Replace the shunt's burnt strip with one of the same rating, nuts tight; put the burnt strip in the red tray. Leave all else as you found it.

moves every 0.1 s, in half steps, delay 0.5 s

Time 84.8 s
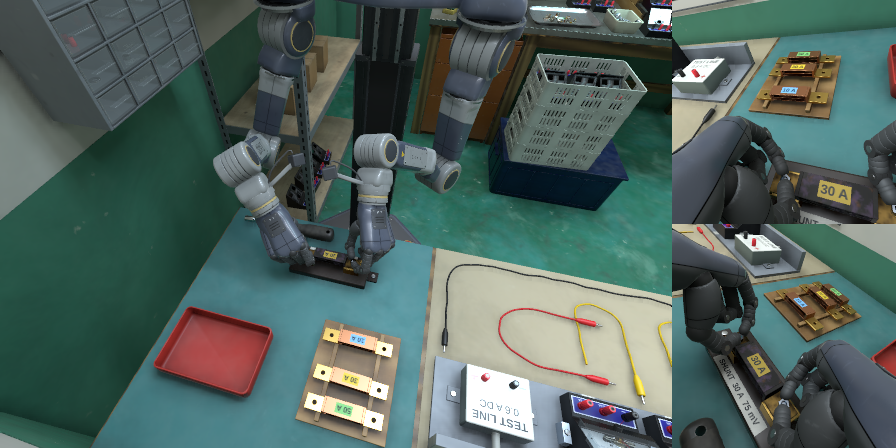C550 R482646352535593513536500407000t518535606i519556608m507545564r490542557l478542552e445639434 L505646345465593487464499593000t518464606i520444608m507456563r490458556l478459551e564645417

R502500508500594502500t500498500 L502500498500592500500t500502500
R502498506500596502500 L502498498498594502500
R500498504500596500500 L498498496498596502500i500499500m500500501
R500500502500592500500 L496498496500592502500m500501505r500501502l501500502
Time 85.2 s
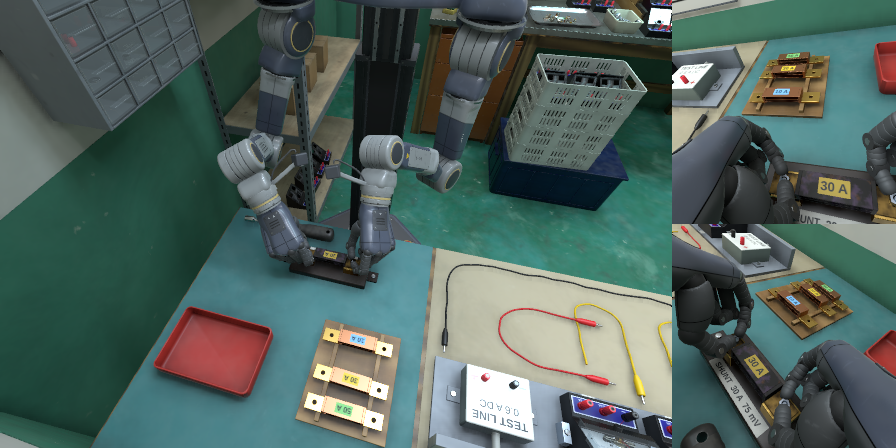C550 R482646352536593509524500403001t518535606i519557608m507545564r490542557l478541552e447640436 L505646345464593492476499597000t518464606i519443608m507456563r490458556l478459551e564645418

R500498502498560502500i500499499 L498496498500560502500i499499499m500500506r500501506l501501505
R500496502498522502500 Lt500501500m500500506r500501505
Ri499501500m500500501r500500501 L500498506498504500500m500500505
Rm500499502r500500502l500500501 Lr500500502l500500502
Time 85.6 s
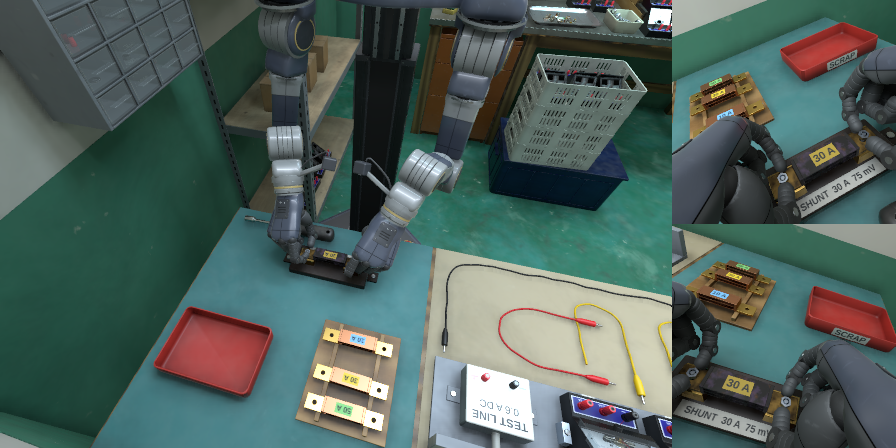C550 R482646352533593484456501410005t518533606i519560608m507545564r490542558l478542552e459645446 L505646346467593517544499590004t518467606i519439608m507456563r490459556l478459551e566645416

Rm500499505r500499504l501499503 Lr500500502
Rt500500501i500501500m500499507r500499505l500499503 Li500501500l500500502
R500500500r500499504l501497504 Lr500500502
R500500500r500499503l501498503
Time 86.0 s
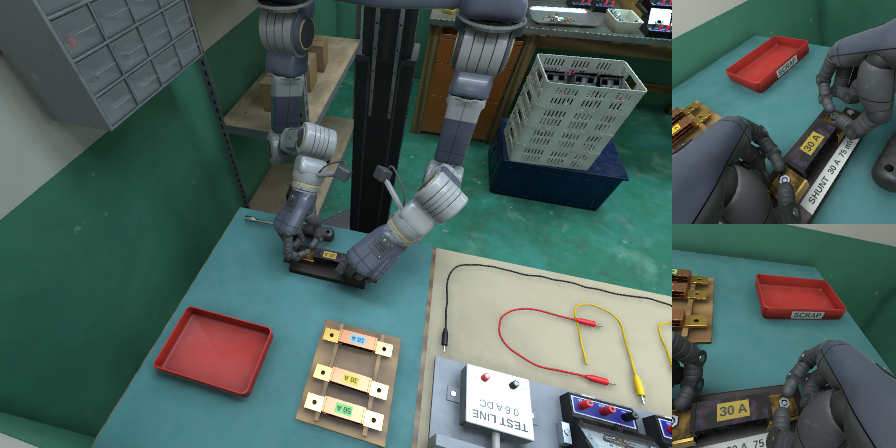C550 R481646352525593473427500432005t518533606i519559607m507545564r490542558l478542552e460644443 L505646346474593528573500569004t518467606i518438608m507456570r490460561l479460556e564642406

R500502500l501499502 Li500500501
hold
R500500500
hold
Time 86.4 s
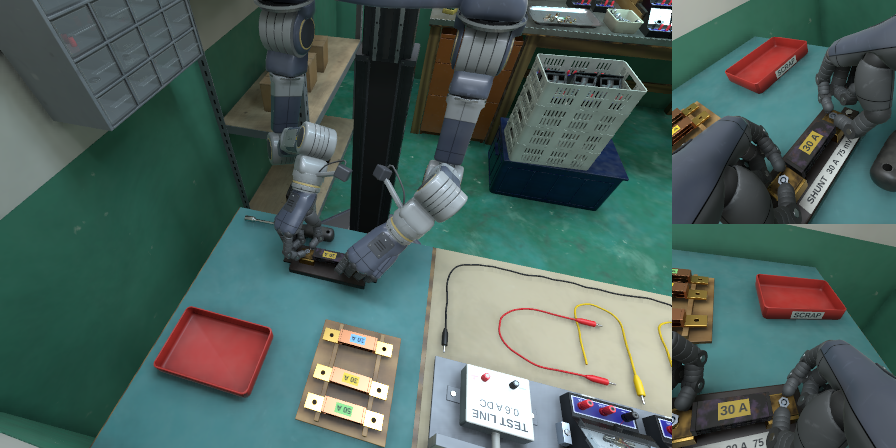C550 R481646352525593473427500432005t518533606i518561608m507543570r490541562l478540555e460644442 L505646346474593527573500568004t518467606i518439607m507457572r490460563l478460558e564643406

hold
R500498502t500505500i500495500m499500502r500500502l500500502 Lt500496501i500505500m499500502r500500501l501501501
R500498502500498500500
Ri500495500 L500500502500498500500t500496500i501506499
R500498502500498500500t500497500i500495500 Li501506500
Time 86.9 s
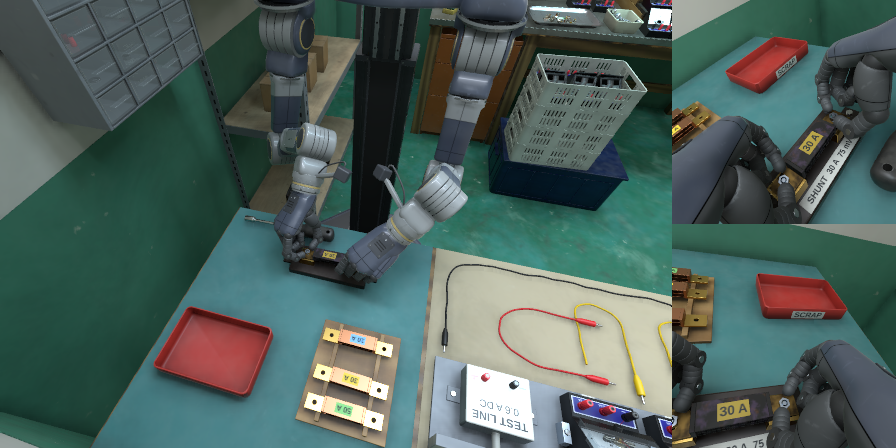C550 R481647352525593473427500431005t517533607i518561608m507543572r490540564l479539558e460644442 L505646346474593527573500569004t518467606i518439608m507457572r491460565l478460558e564643406

Rt500498499i500499499 L502500500500498500500t500501499i500502499
R500500500500492500500t501502497i501496497m500500499r500500498l500501498 L502500502500490500500t500498497i500504497m500500499r499500499l500499499
R500500500500458500500t501506496i501494495m500500497r500500497l501500497 L504500504500456498500t500494496i501506495m500500497r500500497l500500497
R500498500500422500500t501507497l501500497 L504500504500422498500i502507496
R500498500500406500500t500507497i501493497m500500497r500500497l501501497e476494501 L504500506500406500500t501493497i502508496m500500497r500500497l501500497
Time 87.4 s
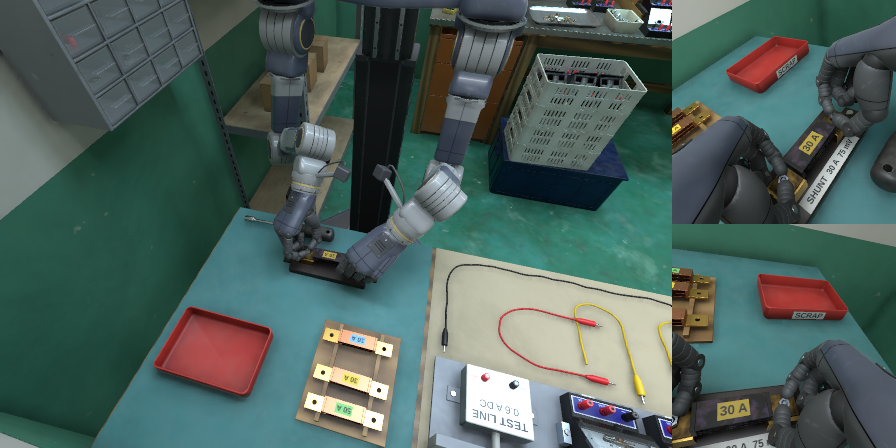C550 R481646352526593473428500431000t517536607i518557608m506543573r490540566l479539560e460644442 L505646346474593527572500569000t518464607i519443608m506457574r491460566l479461559e564643406

R500498498500400500500t500507497m500500497r500500497l501500497 L504500506500402500500m500500497r500500497l501499497
R502498498500400498500m500500497r500500497l500500498 L502500506500400500500m500500497
R502498498498408498500m500500497r500500497l500500498 L502500506500406500500i500509495m500500497r500500497l500500498
R502498500498442500500m500500497r500500497l500500498 L502498504498442502500m500500497r500500497l500500498
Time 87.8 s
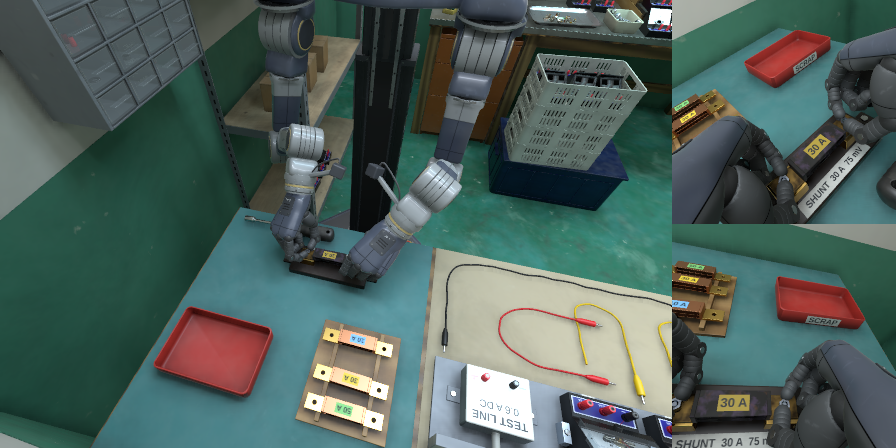C550 R481647351531593480445501416000t518535605i519556607m506543572r490540564l479539558e460645444 L505646345469593521554499584000t517465606i519444608m506457572r490460564l479461558e564644410

R500498502498480500500
Rm500500497r500501498l500501498 L502498504500496500500m501500497r499499498l500499498
hold
hold
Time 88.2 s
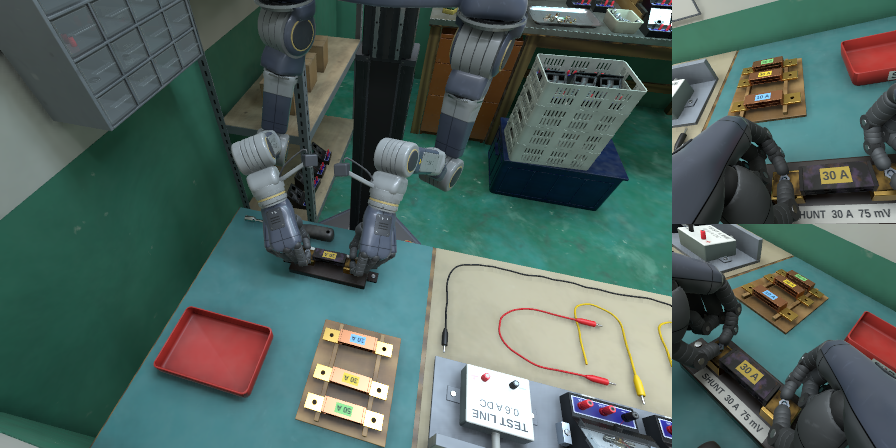C550 R482646352537593507516501401000t518535606i519556608m506543568r490540561l479539555e451642440 L505646345463593495484499599000t518464606i520444608m506457568r491460560l479460554e566645419

R500500504500530500500t499506497i501494497m500501499 L502500502500530500500t500494497i501506496m500499499r500499499
R500500506500560500500t500502499i501498499m500501500 L500500502500562500500t500498499i500502499m499500500r501500500
R502500506502582502500t500499500i500501500m500500501 L500500500500582500500t500501500i500499500m500500501
R502502506502594500500t501497501i500502500 L500500500500596498500t500503500i500498500r500501501
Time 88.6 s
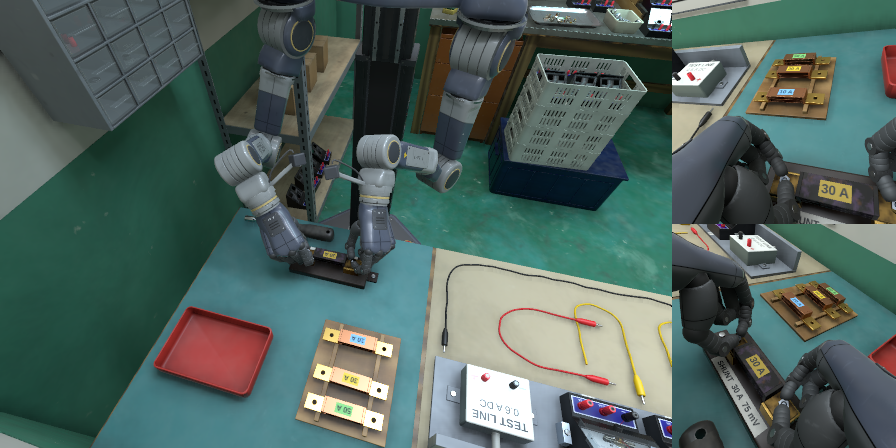C550 R482646352535593512533500406000t518535606i519556608m506543565r491541558l479540552e446640435 L505646345464593487467500594000t518465606i518444608m507457565r490460557l479460552e564645418

R502500506500600500500t501495502i499503500 L498500500500602500500t500505500i500497500
R502500506500602500500t500497500 L496500498500602502500t500502500
R502498504498584500500t500500499 L498498498498582502500
R500496502498544502500t500501499 L500496498498542502500i500498500m500500502r500500502l500501502
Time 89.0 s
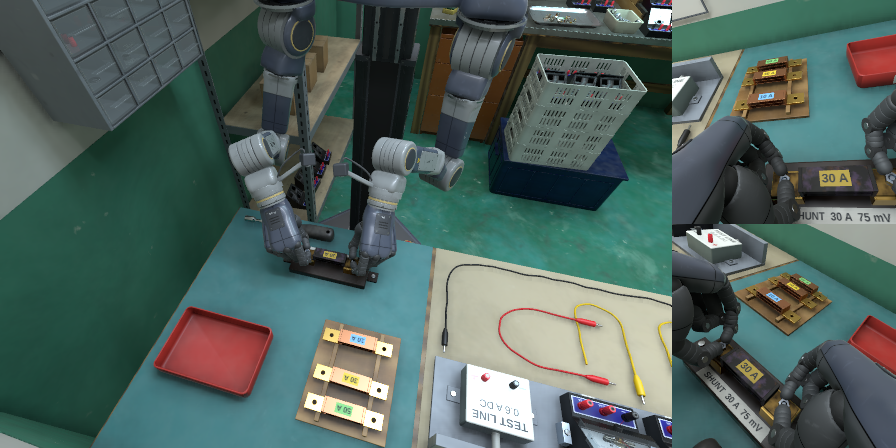C550 R481646352537593501503500400000t518535606i519556608m506544563r491541557l479541552e451642440 L505646345462593499496500600000t518464606i518443608m506456564r490459557l479459551e566645419

Ri500502500m500500502r500500502l500499502 Lm499500505l500501503
Rm500500503 Ll500501503
Rt499500500m500500506r500499504l501498503 Lr500500502l500500503
Rr500499504 Lm500500501
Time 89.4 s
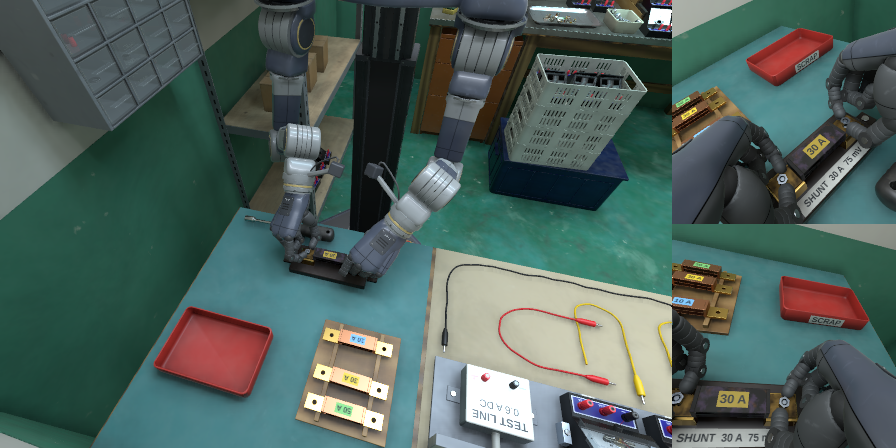C550 R481647352529593477435501424005t518531607i518559608m506544564r491541557l479541552e460644445 L505646346472593525565499576004t518468606i518440608m507457565r490460558l479459552e565643411

Rt499503500i500496499m500500507r499500506l500500506 Lt500497500i500504499m500500505r500500506l501500505
Rt500505500i501494499 Lt499495500i500506499
R502500500500498500500 L500498502500498500500
Rt500499500i501495500r500500501 Li501505500
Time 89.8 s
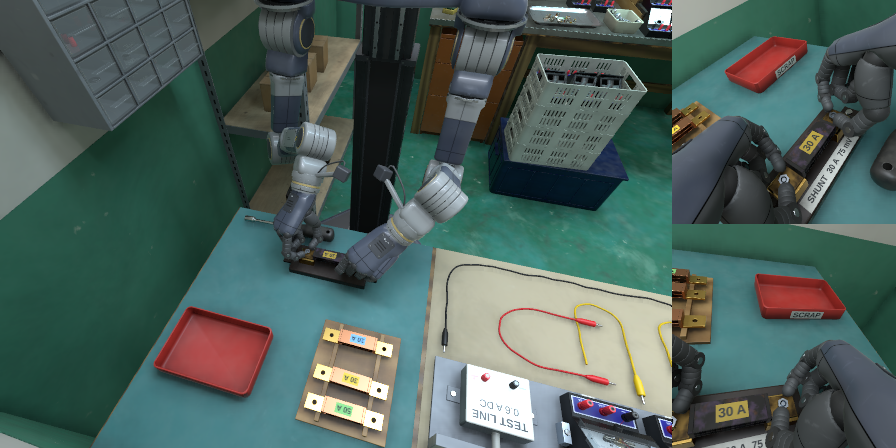C550 R481646352525593473427500432005t518533606i518561608m506543567r491541559l478540553e460644442 L505646346474593528573500568004t518467606i518439608m506457569r490460560l478461554e564642406

R500500500500498500500t500499499i500499499 L500500502500498500500t500502499i500501499
R500500500500496500500t500502498i500497498m500500498r500500498l501500498 L500500502500498500500t501499498i501504497m500500498r500500499l500500498
R502500502500492500500m500500497r500500497 L500500502500492500500t501495497i501506496m500500497r500500497
R502500502500460500500t500504499i500497499m500500497l501500497 L502500502500458500500m500500497l500500497
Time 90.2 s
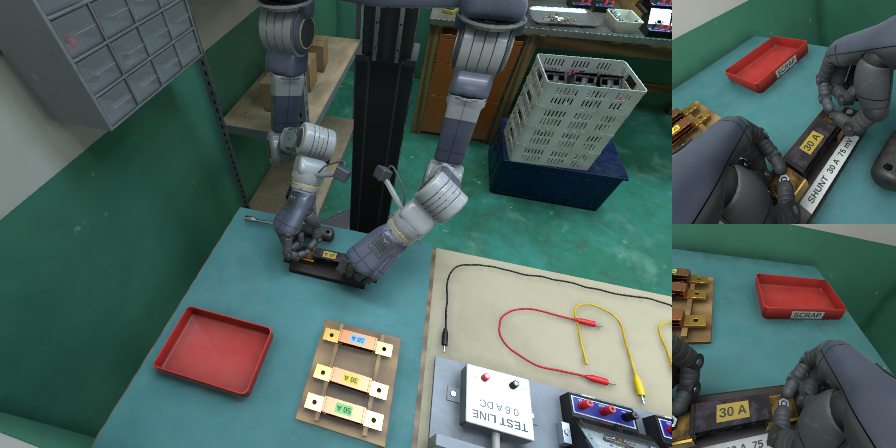C550 R481646352525593473427500431000t518535606i519557608m506543574r490540565l478539559e459644442 L505646346474593528573500569000t517464606i518442608m506457574r490460565l479461559e564642406

R500500500500420500500t501505498i501496498m500500497r500500497e491502522 L504500504500420498500t501494497i501506497m500500497r500500497
R500500498500400498500i501495498m500500497r500500497l500500498 L504500506500400498500t500493497i501507497m500500497r500500497l501499497
R500500498500396500500t501505498i501494498m500500497l500500498 L504500506500396500500m500500497
R502500498498394500500t501506497i501494497m500500497r500500497l500500498 L502500508500396500500m500500497r500500497l501499498
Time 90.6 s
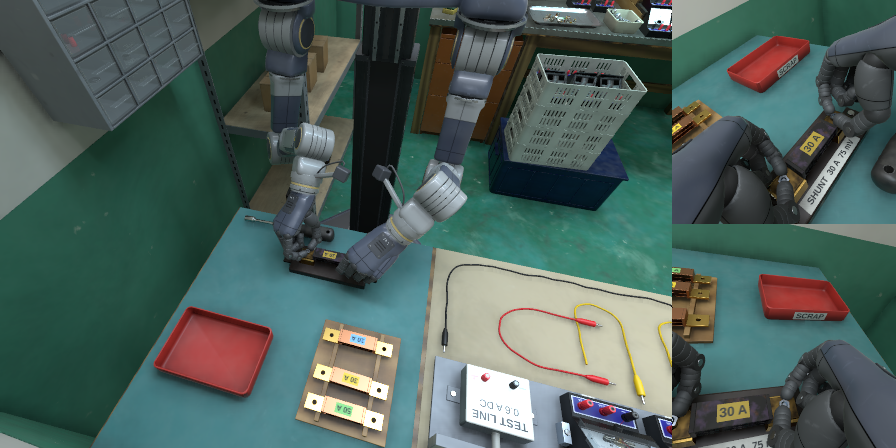C550 R481646351526593474429500429000t517534606i519556607m506543573r490540565l479539559e459644442 L505646346474593527571500570000t517465606i519443608m506457573r490460565l479461559e564642407

R502500498498400500500t500507497i501493497m500500497l501501498 L502500508500400500500i502508496m500500497r500500497l500500498
R502498498498436498500 L502500506498434500500m500500497l500500498
R502498500500476498500t500508496i501493496m500500497r500501498l500501498 L502500504498474500500m500500497r499499498l500500498
R502500502 L502500502
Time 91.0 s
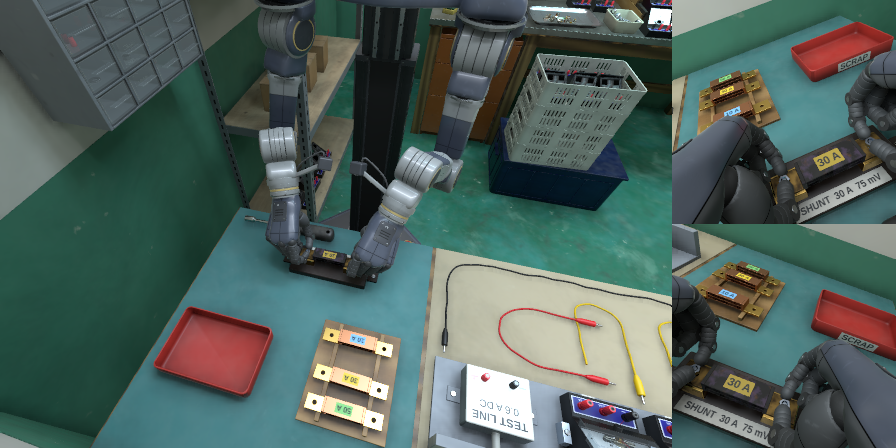C550 R481646352537593494481501402000t518535606i519556607m506543570r490540561l479539556e457644444 L505646345464593508519499598000t518464606i519443608m506457569r491460561l479460556e566645417

Rt500508496i501494497m500501498r500501498l500501498
Ri501493496m500501498 Lt501493496m500499499r500499499l500499499
Rr500501499l500501499
R502500502500504502500t500505498i501496498 L500500502500506500500t500496498i500504497
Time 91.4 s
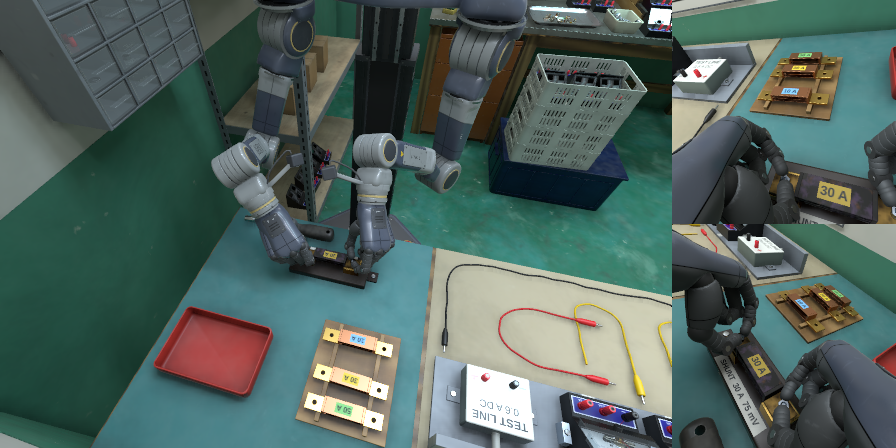C550 R482646352535593514539500408000t518535607i519555608m506543566r490540559l479540554e445639434 L505646345465593485461500592000t517464606i520444608m506457566r491460558l479460553e564645417

R502500504500512502500t500501500i500499500m500499501r500500501l500500501 L500500502500514500500t500499500i500501500m500501501r500501501l500501501
R500500504500534500500t500499500i500501500l500499501 L500500502502534500500t500502500i500499500
R500502506500568500500t500496501i499503500 L500502500502568500500t500504501i500497500
R502502506500590502500i500503500 L500500498500592500500t500504500i500497500
R502498506500598500500t500497500 L502498498498598500500t500501500
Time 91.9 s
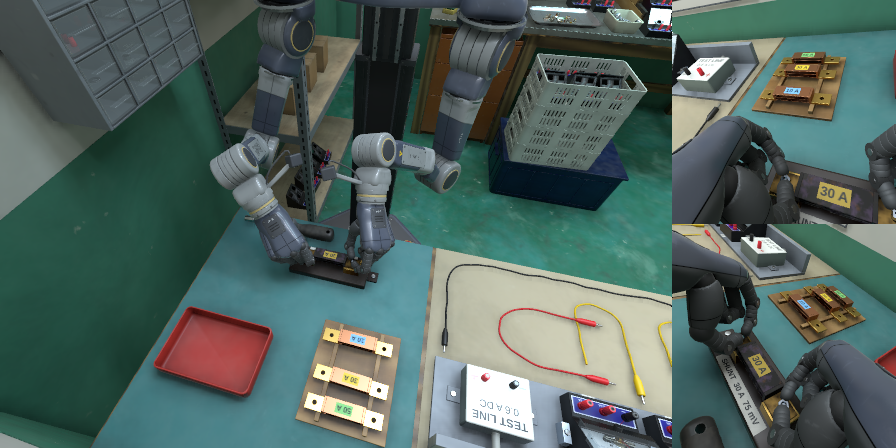C550 R482646352535592515539500408000t518535607i519555608m506544563r490541557l478541551e445639433 L505646345465593485460500592000t518464606i520444608m506456563r490459557l478459552e563645417

R500498506500600500500t500500499 L500498496498598502500i500499500
R502500504500600502500t500501499 L498498496500598502500i499498500m500500503r500500502l501500502
R502498502498580502500 L498496498500580502500m500500505l501501503
R500496500498540502500 L500496500498542502500m500500506r500499504l500501504
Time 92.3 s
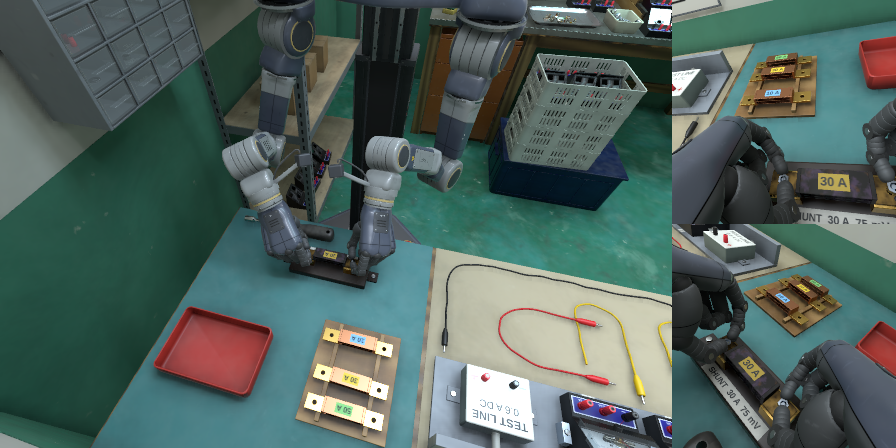C550 R481646352537593505511501401002t518534607i518557608m506544564r490541558l478541552e451642439 L505646345463593497489499599001t517466606i520442608m506457564r490460558l478460553e566645419

R500498502500512500500i499502499m500500502r500499501l501500501 L500498502m500500505r500499504l500501504
Rm500500503r500499502 Li500500499l500500502
Lr500500502
Lr500501501
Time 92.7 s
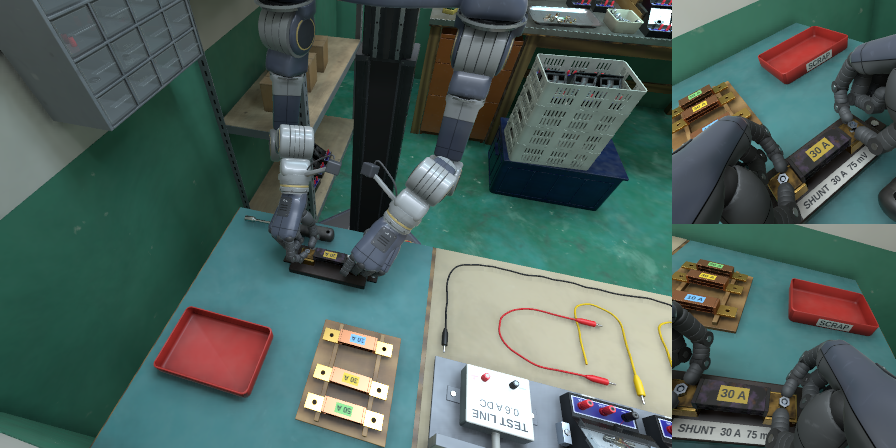C550 R481647352530593479441501420005t518532606i519559608m506543564r490541558l478541552e460645445 L505646346471593523559499580003t517467606i519440608m506457565r490460558l478460553e564644410

Rt500505500i501496501m500500508r500500507l500498506 Lt500496500i500505500m500499502r500501503l501500502
R500500500500498500500 L500500502500498500500
R500498502500496502500i501496500l500499505 Ll500500502
R500498502t500497500i500495500 L500498502500498500500t500502500i500505500m500500501
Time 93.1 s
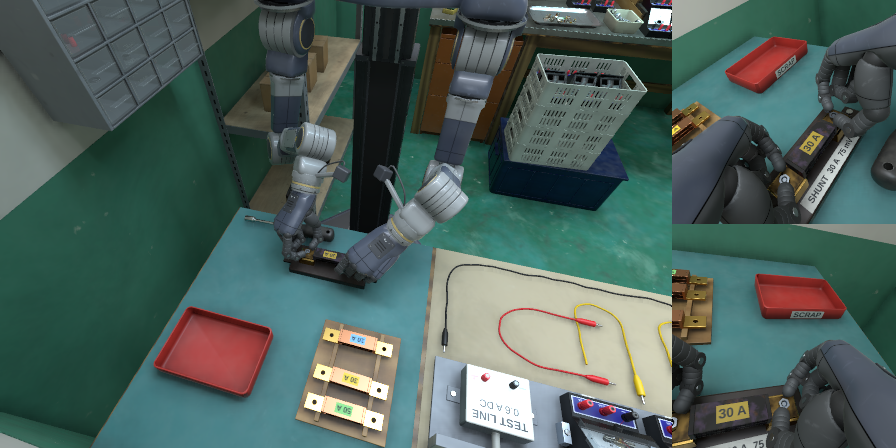C550 R481646352526593473427500432005t518532606i518560607m506543566r490541559l479541553e460644442 L505646346474593527573500568004t517467606i519438608m506457572r490459563l478461558e564642406

R500500500500498500500t500497500i500495500 L500498502500496500500i500501499
Rt500499499i500499499 Lt501499498i501504498m500500499r500499498l500500499
R502500502500480500500t500504498i500497497m500500498r500500498l500500498 L502500504500480500500t501494497i501506496m500500497r500500497l501500497
R502500502500440500500t500507497i501495496m500500497r500500497l501500497e495502526 L504500504500442500500t501493496
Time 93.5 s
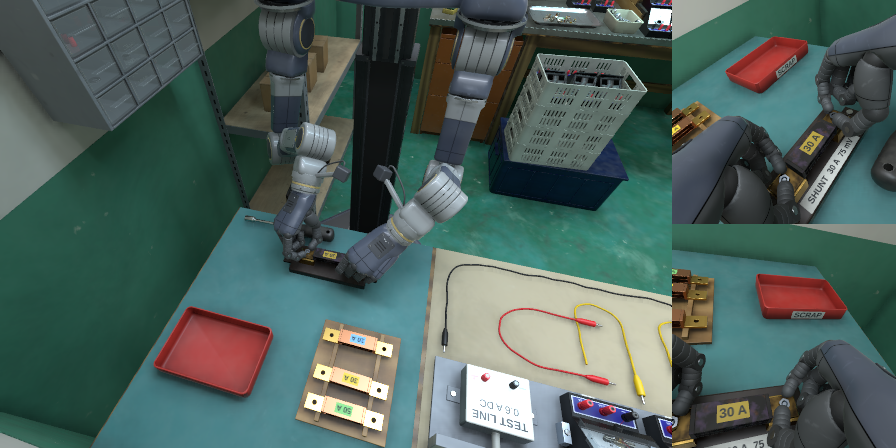C550 R481646351526593473427500431000t518535606i519558608m506543573r491540565l479539558e459644442 L505646346474593527573500569000t517464606i519442608m506456573r490460566l479461559e564642406

R500500500500412500500i501494496m500500497 L504500506500414498500t501494498m500500497r500500497l501499497
R500500500500404500500t500507497i501492496m500500497r500500497l501501497 L504500506500402498500t500494497m500500497r500500497
R500500498500402500500m500500497r500500497 L502500506500400500500t501494497m500500497l500500498
R502500498498400500500m500500497l500500498 L502500506500400500500i502507496m500500497r500500497l500500498
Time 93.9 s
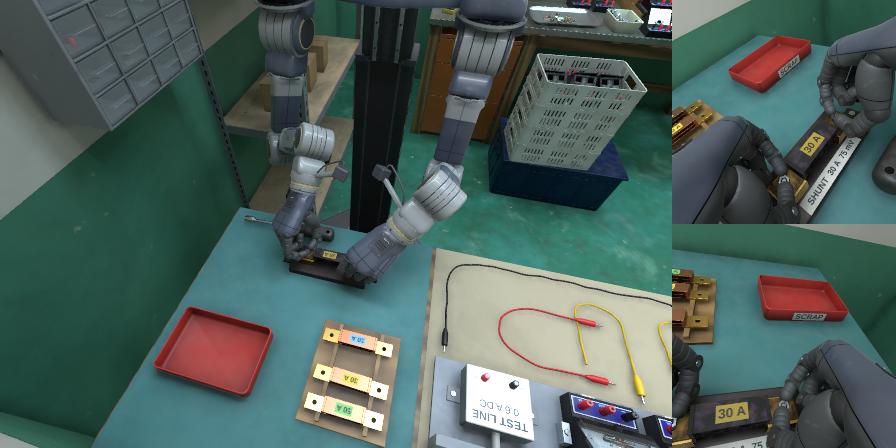C550 R481646351526593473428500430001t518533606i519555608m506543574r490540566l479539559e459644442 L505646346474593527571500570000t518465606i519444608m506456574r490460566l478461560e564643407

R502498500498420498500m500500497r499500497l500500498 L502500506500420502500m500500497l500500498
R500498500500460498500 L502500504498458502500m500500497r500500497l500499498
Rm500500497r500501497l500501498 Lm500500497r499499497l500499498
Lm500500497l500499498
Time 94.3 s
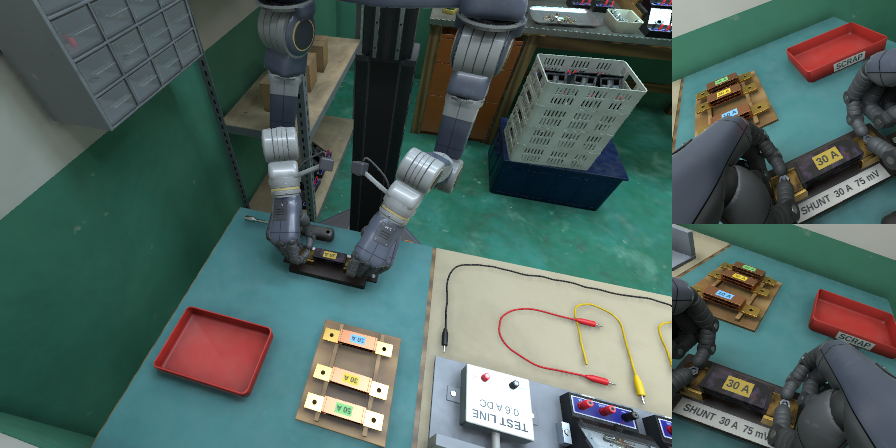C550 R482646352536593492478501402000t518535606i519556608m507544571r491540563l479539556e456644444 L505646345464593509522499598000t518464606i519443608m506456570r490460562l479460556e566645417

Ri501493497m500500497r500501498l500501498 L500498502t500497499i500505498m500499498l500499498
R500500502500502500500t500504498i501496498 L500498502500504500500t500498499i500503498r500499500
R500500504500526500500t500502499i500498499m500501500l500500501 L500500502500526500500t500499500i500501500m500500501l500500501
R500500506500554500500t500499500i500501500m500500502r500500501 L500500500500556498500t500501500i500499500r500500501
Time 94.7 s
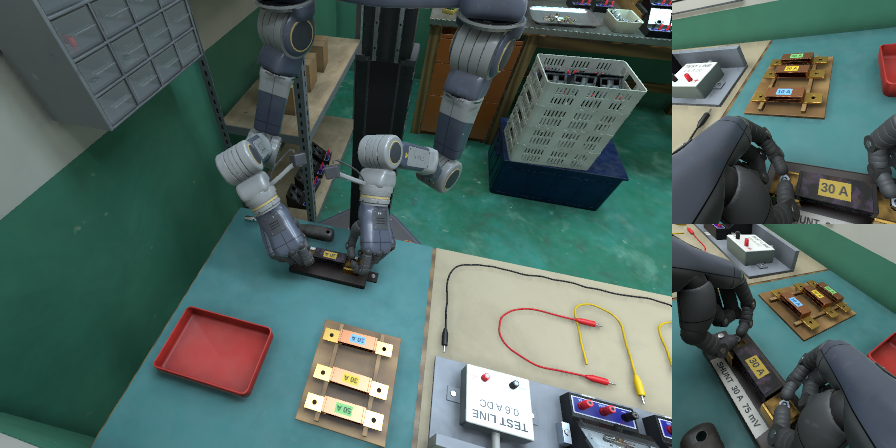C550 R482646352536593512533500405000t518535606i519556608m507544567r490540560l479540554e446639435 L505646345464592488467500594000t518464606i520444608m507456566r491460559l479460553e564645418

R500500506500578502500t500498500i500502500 L500500500500580498500t500502500i500498500
R502500506500594502500t500496501i500503500 L500500500500592500500t500503500i500497500r500501500
R502500506500600500500t500497500 L500498498500598502500t500502500
R502500506500600500500t500499500 L498498496500602502500
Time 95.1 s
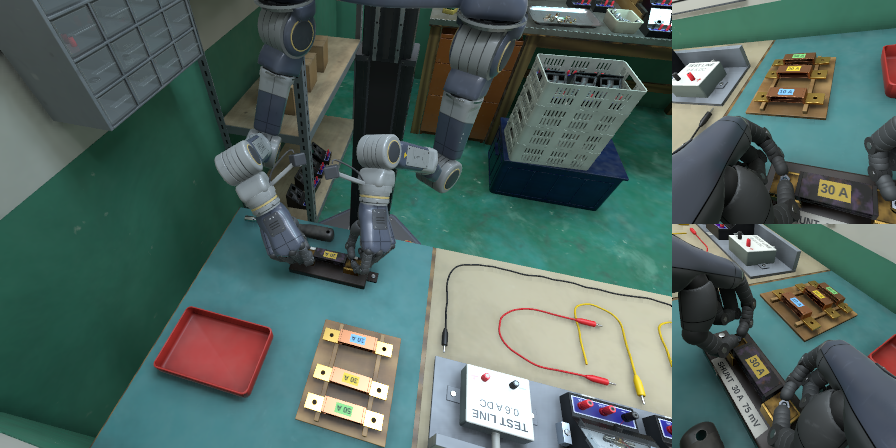C550 R482646352536593512532500405000t518535606i519556608m507544564r490541557l478541551e446640435 L505646345464593488468500595000t518464606i520444608m506455563r490459557l478458551e564645418

R502500504500586500500 L496498498498586502500i500498500m500501503r500500502l500501501
R502498500498546502500t500501500 L498496500498546502500i499498500m500501506r500500504
Ri499502499m500500502r500500502l500499501 L500498504500514500500m500500506r500501504l501502503
L500498506m500500504l501502503
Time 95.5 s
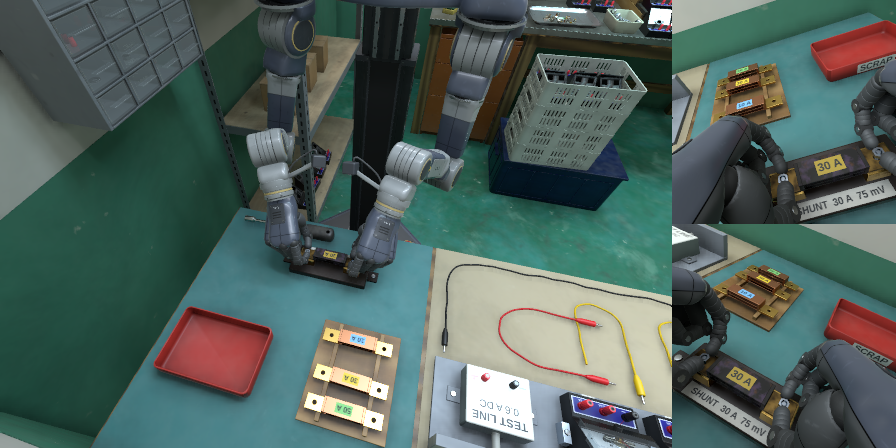C550 R481646352536593492477500403003t518533606i519558608m507544566r490541558l478541553e457644445 L505646346464593509522499598002t518466606i520441608m506456564r490459558l478459552e566645418

R502498502500500500500 Li499500500r500500502
Rr500499501l501500501 Ll500500502
hold
Lr500500501
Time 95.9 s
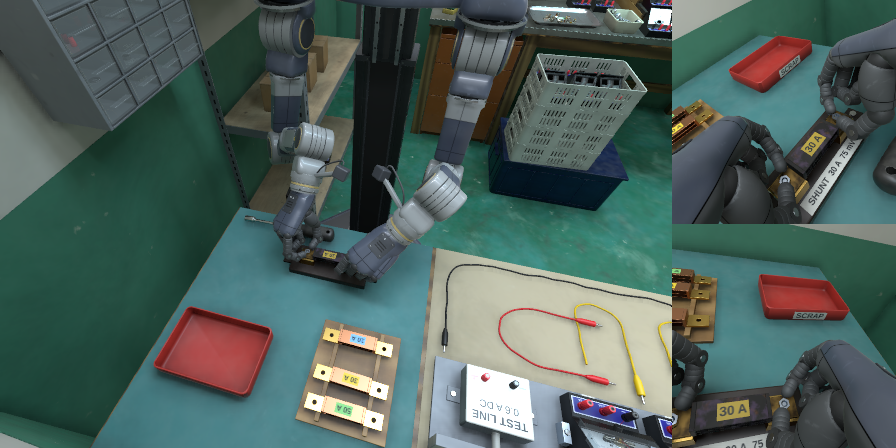C550 R481646351526593473428500431004t518532606i518559608m507544566r490541558l478541553e459644443 L505646345474593527572500569003t518467606i519439608m506457567r490460559l478459553e564642406

hold
R500498504
hold
R502498502m500500501 Li501500500
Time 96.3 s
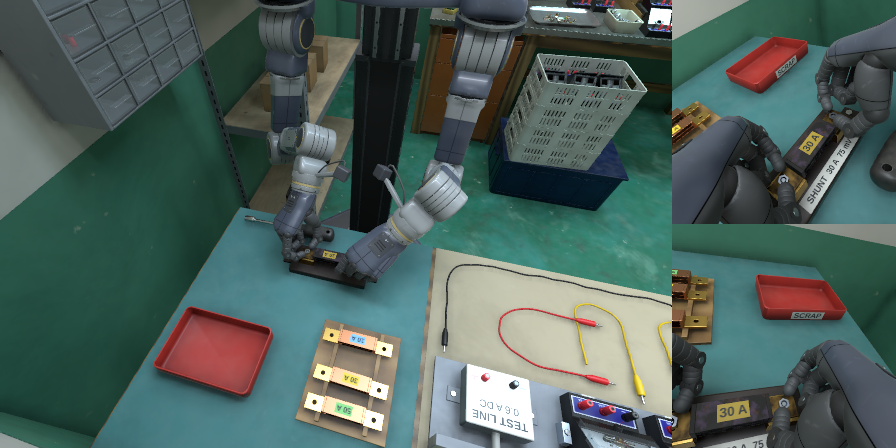C550 R481646352525593472427500432005t517533606i518561608m507544568r490541560l478540554e459644442 L505646346474593527573500569004t518467606i518439608m506457571r490460563l479461556e564642406

Rm500500503r500500502l500500502
Rm500500504
Rt500502500i500498500m500500505r500500505l500499505 Lt500498501i500502500m500500503r500500503l501500502
Rt500504500i500495500 Lt500496501i500505500
R500498502500498500500
